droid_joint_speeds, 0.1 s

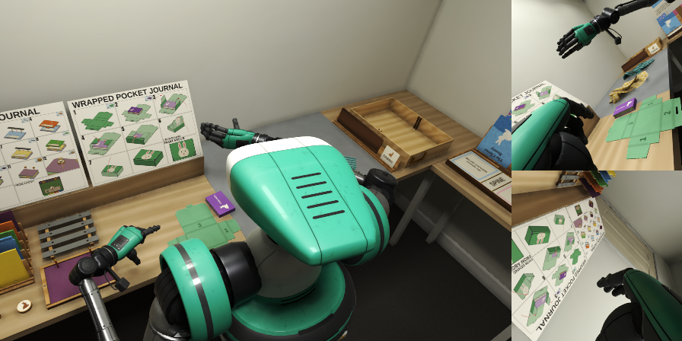R joints 51 60 -47 122 25 -16 -48, 579 -108 349, 99 7 7, -6 100 -5, 96, tips 15 -12 123, 21 106 124, 4 106 125, -13 107 122, -28 104 102. L joints -12 24 22 121 95 -74 -64, 388 215 124, 29 -50 -81, -40 71 -58, 72, tips 15 12 123, 15 -105 124, 6 -44 75, -10 -40 66, -21 -39 60. Torso joints 258. Base. Camera -315 336 1066, 61 -42 -67, -49 -87 10

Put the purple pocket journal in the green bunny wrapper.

[-0.35, -0.58, 0.03, -0.26, 1.20, -1.14, -0.77, 0.00, 0.000, 0.000, 0.000, 0.000, 0.000, 0.000, 0.000, 0.000, 0.000, 0.000, 0.000, 0.000, 0.000, 0.000, 0.000, 0.00, 0.00, 0.01, -0.01, 0.01, -0.01, -0.01, 0.25, 0.000, 0.000, 0.000, 0.000, 0.000, 0.000, 0.000, 0.000, 0.000, 0.000, 0.000, 0.000, 0.000, 0.000, 0.000, -0.001, 0.000, 0.000, 0.00]
